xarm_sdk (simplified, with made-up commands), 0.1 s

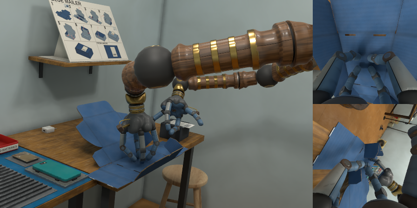R 687 -158 895, -27 76 -60, 19 65 73, 10, tips 0 -14 179, 140 0 161, 0 15 179, -139 0 161. L 695 58 824, -17 -6 -98, 72 68 -16, 34, tips 0 24 178, 29 0 179, 1 -30 179, -30 -2 180. Base. Camera 78 1113 1309, 47 -86 -21, -86 -50 11
right.set_servo_cartesian([686.7, -157.9, 895.3, 129.2, -18.6, -175.1])
right.set_gripper_position(43)
right.move_thumb(0.0, -14.4, 178.6)
right.move_index(139.9, 0.1, 160.6)
right.move_middle(0.1, 15.2, 179.3)
right.move_ring(-138.6, 0.3, 161.3)
left.set_servo_cartesian([695.4, 57.6, 824.1, -170.7, -4.1, 132.6])
left.set_gripper_position(150)
left.move_thumb(0.0, 24.1, 177.8)
left.move_index(29.3, 0.1, 178.7)
left.move_middle(0.6, -29.9, 178.8)
left.move_ring(-29.7, -2.2, 179.5)
base.move(0.0, 0.0, 0.0)

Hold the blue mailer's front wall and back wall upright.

right.set_servo_cartesian([681.5, -155.0, 894.7, 128.2, -19.4, -173.6])
right.move_index(139.9, 0.2, 160.7)
right.move_ring(-140.7, 0.4, 159.7)
left.set_servo_cartesian([691.6, 58.5, 812.9, -169.7, -4.8, 132.7])
left.set_gripper_position(188)
left.move_thumb(0.0, 32.3, 183.4)
left.move_index(30.0, 0.1, 178.8)
left.move_middle(0.4, -30.8, 178.8)
left.move_ring(-35.2, 1.2, 182.1)
base.move(0.1, 0.1, 0.0)
